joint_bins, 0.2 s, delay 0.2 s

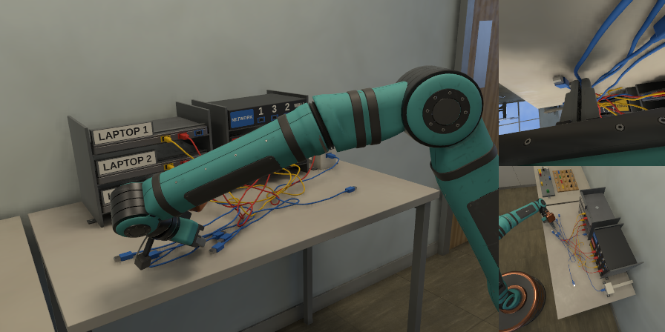R joints -63 23 90 -43 94 125, 526 569 27, 44 -63 -64, 82 58 0, 2. Camera -329 789 471, 88 -37 -30, -40 -92 -5

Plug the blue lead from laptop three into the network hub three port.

124 135 116 132 136 131 0
